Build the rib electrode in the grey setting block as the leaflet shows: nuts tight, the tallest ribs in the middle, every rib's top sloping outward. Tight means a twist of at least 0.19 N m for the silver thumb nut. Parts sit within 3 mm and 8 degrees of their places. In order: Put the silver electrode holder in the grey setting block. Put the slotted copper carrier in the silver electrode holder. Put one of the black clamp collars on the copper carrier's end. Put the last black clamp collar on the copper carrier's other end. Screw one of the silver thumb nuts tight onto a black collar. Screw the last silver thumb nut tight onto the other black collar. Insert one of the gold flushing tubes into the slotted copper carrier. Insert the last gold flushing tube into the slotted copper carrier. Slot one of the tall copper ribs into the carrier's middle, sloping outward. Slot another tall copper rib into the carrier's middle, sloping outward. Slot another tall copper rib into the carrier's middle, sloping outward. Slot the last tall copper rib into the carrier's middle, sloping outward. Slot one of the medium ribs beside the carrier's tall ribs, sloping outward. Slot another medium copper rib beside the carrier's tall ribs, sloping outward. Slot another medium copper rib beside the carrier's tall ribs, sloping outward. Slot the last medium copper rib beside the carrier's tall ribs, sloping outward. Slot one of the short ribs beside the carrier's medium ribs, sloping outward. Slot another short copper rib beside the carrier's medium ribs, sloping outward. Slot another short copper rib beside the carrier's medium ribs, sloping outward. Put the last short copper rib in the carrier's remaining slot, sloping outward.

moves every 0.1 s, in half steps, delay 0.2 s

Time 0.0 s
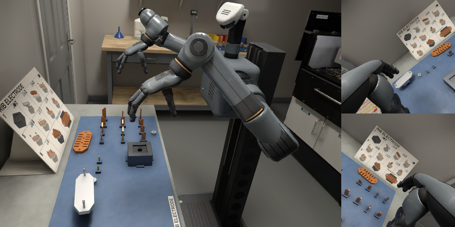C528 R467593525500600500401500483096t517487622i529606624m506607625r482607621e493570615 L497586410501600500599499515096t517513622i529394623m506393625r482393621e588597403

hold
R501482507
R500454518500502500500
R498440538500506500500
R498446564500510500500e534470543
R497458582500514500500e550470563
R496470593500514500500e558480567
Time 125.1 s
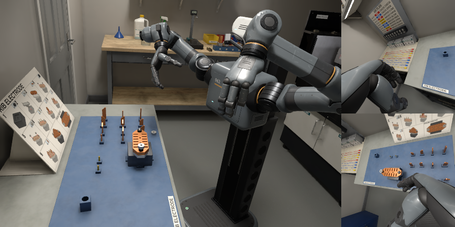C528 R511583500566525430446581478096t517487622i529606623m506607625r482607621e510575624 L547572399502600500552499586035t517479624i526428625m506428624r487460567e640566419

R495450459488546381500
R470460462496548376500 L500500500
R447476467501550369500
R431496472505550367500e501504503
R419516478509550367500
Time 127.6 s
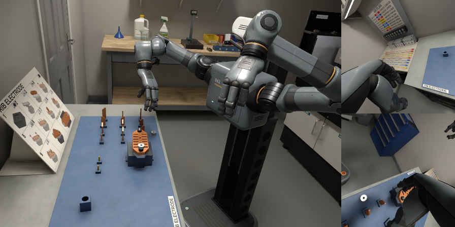C528 R488617500482598497560508420096t517487622i529606623m506607625r482607621e494578606 L547572399502600500552499586035t517479624i526428625m506428624r487460567e640566419

R528492508504492480500e497500494
R521492507503494486500
R515492506501494489500
R510494503500496491500
R506498501
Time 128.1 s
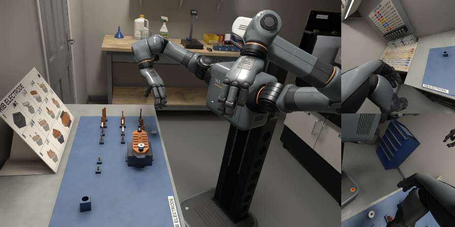C528 R495615502498600500567501426096t517487622i529606623m506607625r482607621e493578605 L547572399502600500552499586035t517479624i526428625m506428624r487460567e640566419

R502500501501500498500
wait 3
Rm500497500
Rm500480498r501487502
Rm500453484r503461495
Ri500499500m500444461r505439469
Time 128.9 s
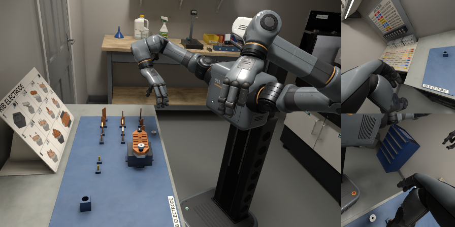C528 R496615503500600500567500426096t517487622i529606623m506605625r482607621e493578605 L547572399502600500552499586035t517479624i526428625m506428624r487460567e640566419

Rm500460455r504448451
Rm500483467r501475454
Rr500495474
Rr500500491
Rt500501500i500497501r500500497
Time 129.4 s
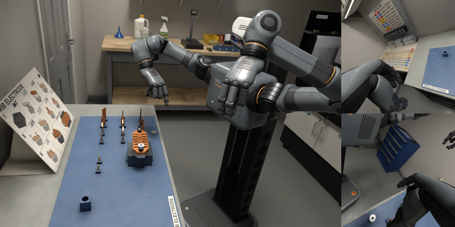C528 R496615503500600500567500426071t517487622i529605624m506544577r487540573e493578605 L547572399502600500552499586035t517479624i526428625m506428624r487460567e640566419

R500512500t500506502i499488502
R500528500t500512502i498484502r500500499
R500536500t500514501i499487500
R500538500t500511500i499490500
R499538502t500509499i499490499
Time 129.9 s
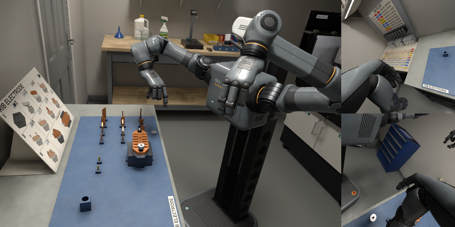C528 R496619503500600500567500426056t517496624i528592626m506543575r487540567e493580605 L547572399502600500552499586035t517479624i526428625m506428624r487460567e640566419

R499538502t500511500i499488500
R500538500t500513500i499489500
R500538500t500512500i500495500e498504499
R500538500t500509500i500495500
R500536500t500497500i500498500
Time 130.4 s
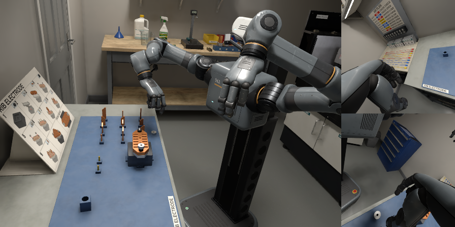C528 R496629503501600500567500426030t517513624i526575625m506543575r487540567e492582606 L547571399502600500552499586035t517479624i526428625m506428624r487460567e640566419

R502536501t500503499i499489498m500500498r500500498
R499536502t500501500i500498500m500500499r500500499
R500536500t500505500
R500534500t500504500i500499500
R500532500t499500500i500502500m500500501r500500501
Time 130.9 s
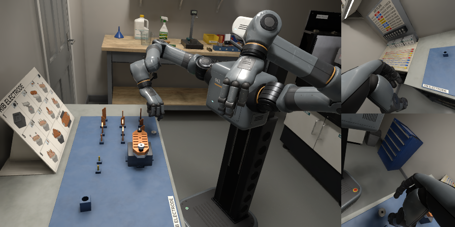C528 R496640503501600500567500426021t517519623i526569625m506543574r487540566e492586606 L547572399502600500552499586035t517479624i526428625m506428624r487460567e641566419

R500530500t500501500
R502530501
R502528501t500501500
R500528500
R500528500
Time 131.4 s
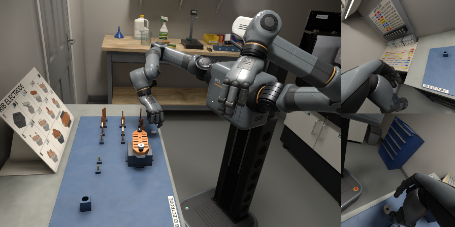C528 R496648503501600500567500426020t517521623i526571625m506543575r487540567e491589605 L547572399502600500552499586035t517479624i526428625m506428624r487460567e641566419

R499520502
hold
hold
hold
R501518498e497502494
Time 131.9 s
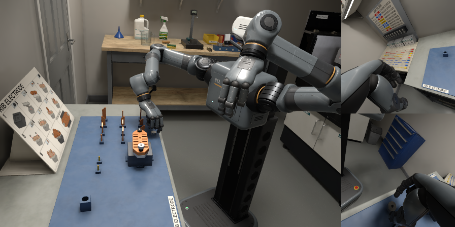C528 R496653503501600500567500426020t517521623i526571625m506543575r487540567e491590605 L547572399502600500552499586035t517479624i526428625m506428624r487460567e641566419

R500534496e496506491
R499526497 Le501500503
hold
hold
hold
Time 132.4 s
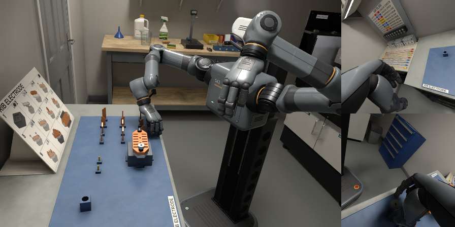C528 R495658502501600500567500426020t517521623i526571625m506543575r487540567e490591604 L547571399502600500552499586035t517479624i526428625m506428624r487460567e641565419

Rt500502500i500498500
Rt500505500i500496500
hold
Rt500504500i500496500
Rt500504500i500496500
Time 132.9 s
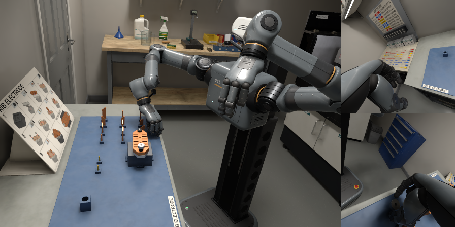C528 R496658502500600500567500426015t517525623i525568625m506543575r487540567e490591604 L547572399502600500552499586035t517479624i526428625m506428624r487460567e641565419

Rt500504500i500496500
Rt500504500i500496500
Rt500501500i500499500
Rt501505499i500495499m500500498r500500498
Rt501508497i499492497m500500497r500500497
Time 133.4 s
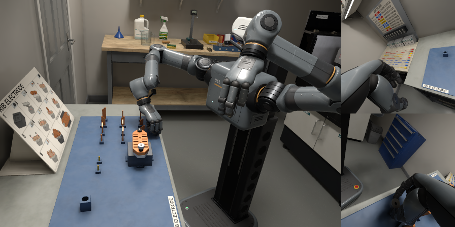C528 R496658502500600500567500426010t517528624i525565625m506543575r487540567e490591604 L547572399502600500552499586035t517479624i526428625m506428624r487460567e641565419

R500498500
R500488500t501509498i499490497m500500497r500500497
R502478501i499491498m500500497r500500497
R502474501m500500497
R500478500m500500497r500500497
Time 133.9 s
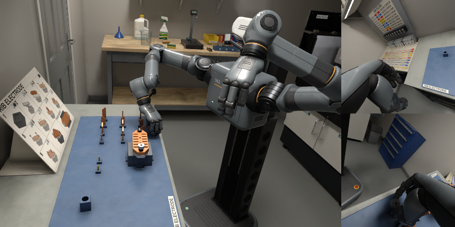C528 R496656502501600500567499426009t516528623i525563624m506544571r487540563e490590604 L547572399502600500552499586035t517479624i526428625m506428624r487460567e641565419

R500486500
Rt503509498m500500497r500500497
hold
Rm500500497r500501498
R499494497
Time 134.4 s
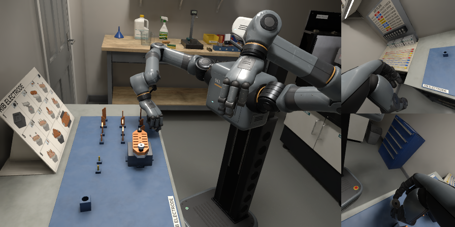C528 R496652502500600500567500426009t516529623i525563625m506544567r487540559e491589605 L547572399502600500552499586035t517479624i526428625m506428624r487460567e641565419

R497466489
R491438479m500501498r500501499
R481428458
R473430436
R467440421
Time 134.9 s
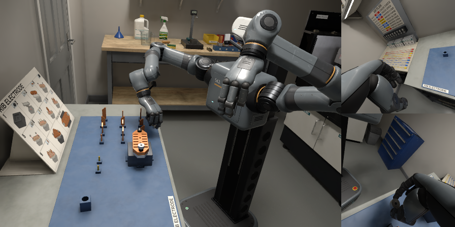C528 R494643499500600500567500426009t516529623i525563625m506544564r487542557e489587601 L547571399502600500552499586035t517479624i526428625m506428624r487460567e641565419

R463448412e474494412
R462452410e480492406
R463458415e488490408
R475488439e493502435
R486516467
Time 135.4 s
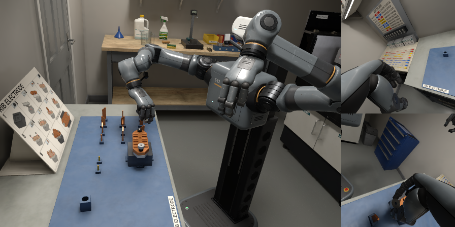C528 R485628477501600500567500426009t516529623i525563625m506545563r487542557e483586577 L547572399502600500551499586035t517479624i526428625m506428624r487460567e641565419

R492520489
hold
hold
hold
hold
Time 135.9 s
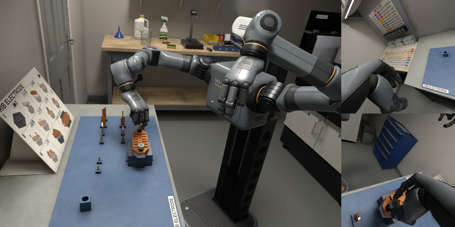C528 R482630470501600500567500426009t516529623i525563625m506545563r487542557e483587572 L547572399502600500552499586035t517479624i526428625m506428624r487460567e641565419

R500504500
R501508503
R501508503
R499508502
R500508500
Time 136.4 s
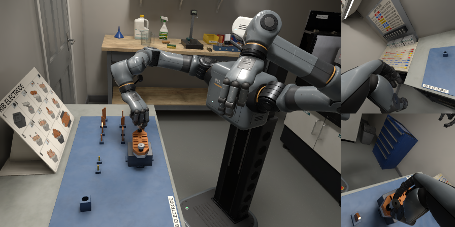C528 R482631471500600500567500426009t516529623i525563625m506545563r487542557e483588573 L547572399502600500552499586035t517479624i526428625m506428624r487460567e641565419

R500508500
hold
R500500500
hold
hold
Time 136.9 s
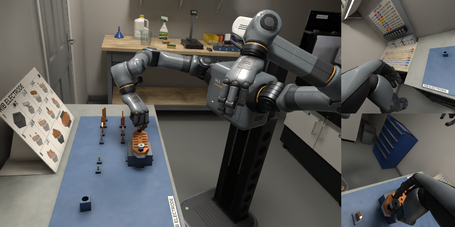C528 R482632471501600500567500426009t516528623i525563625m506545563r487542557e482589573 L547572399502600500552499586035t517479624i526428625m506428624r487460567e641565419

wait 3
R500500500500546500500
R500500500500592500500t503511498i499490497r500501500e511458565
R499500502499600502500
R499500502497592501500e517454541
R500500500498588499500t503511497
R500500500500588500500e510470507
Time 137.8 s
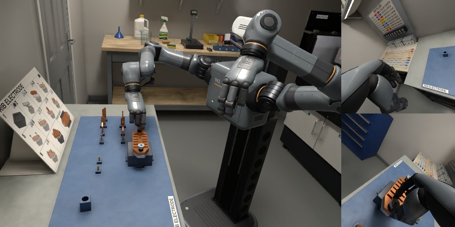C528 R481632471500600500514500401009t516528624i525562625m506545563r486543557e485579585 L547571400502600500552499586035t517479624i526428625m506428624r487460567e641565419

R502500501500590500500
R501502503499598502500
R501502503501608503500e495486445
R502500501502616501500
R502500501502618501500e500484401
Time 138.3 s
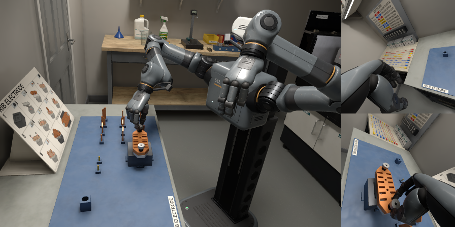C528 R481632472501600500434501425009t516528623i525562625m506545563r486543557e486574580 L547571400502600500552499586035t517479624i526428625m506428624r487460567e641565419

R502500501502620501500
R502500501504620502500e514492388
R503502499504618502500e531470390
R504502500504616500500e557436392
R504498500504588502500e555440421
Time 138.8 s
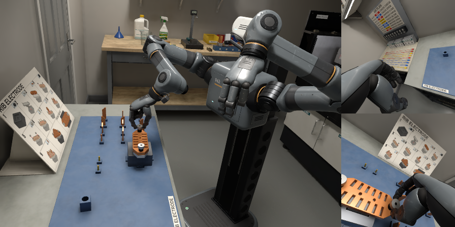C528 R482633473501600498403502525009t515528623i525562625m506545563r486543557e489570554 L547571399502600500551499586035t517479624i526428625m506428624r487460567e641565419

R503498499504542502500
hold
hold
Rt505510498
R498500499500498500500t502505499i499496499e504492500
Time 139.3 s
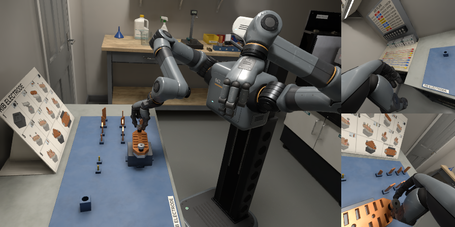C528 R483633473500600500427500569009t516529623i525563625m506545563r486543557e496562543 L547572399502600500552499586035t517479624i526428625m506428624r487460567e641565419

R498500499500494500500t499500500i500501500e508484502
R498500499500494500500t499499500e511482501
R499500502501488498500t500499500i500502500e506484506
R497500501501452498500t500498500i500502500
R496500500498414499500t500497500i500503500
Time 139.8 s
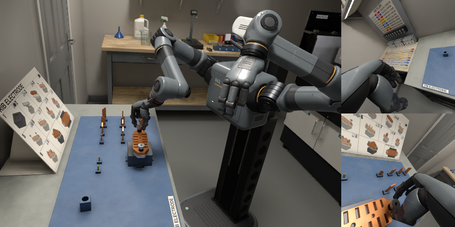C528 R483633473500600500423500564012t515526624i525564625m506545563r486543557e498559544 L547571399502600500552499586035t517479624i526428625m506428624r487460567e641565419

R497500501498396499500t501496500i500504500m500499505r500498504
R497500501500392500500i500504500m500498507r500497506
R498500499498390499500t501499500m500499509r500498507
R497500496498390499500t501500500r500499506e482520602
R497500496497392501500m500501504
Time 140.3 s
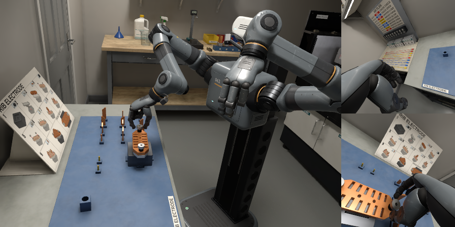C528 R482633472501600501401501489017t516522624i526569625m506543569r487541561e492560565 L547571400502600500552499586035t517479624i526428625m506428624r487460567e641565419

R499500497498394499500m500501503e496520580
R501498498498400499500r500500501
R499498497498408499500
R497498496498416499500
R497498496498420499500
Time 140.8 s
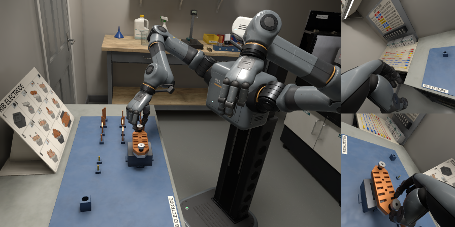C528 R482633472500600501453501412018t517523624i526570625m506544575r487540566e490564583 L547571400502600500552499586035t517479624i526428625m506428624r487460567e641565419

R499500497498422499500e482540495
R502500496498420499500
R503500499499414497500
R504498497501408498500
R504500497500400500500
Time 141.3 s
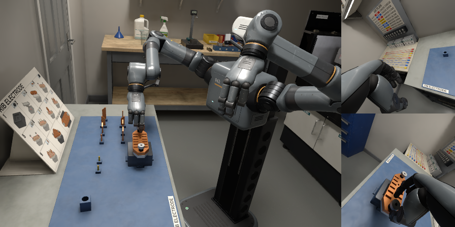C528 R482633471500600500526500403018t517523624i526570625m506544575r487540566e486574580 L547571399502600500552499586035t517479624i526428625m506428624r487460567e641565419

R505500498500394500500e489544413
R504500500501390498500
R504500500503390499500e512522391
R505502503502392501500
R504498502502408501500
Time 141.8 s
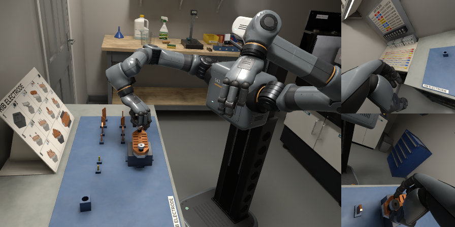C528 R483632470501600499594499466018t517523624i526570625m506544575r487540566e484585557 L547572399502600500551499586035t517479624i526428625m506428624r487460567e641565419

R504498502504450502500
R501500503504484502500
hold
hold
hold
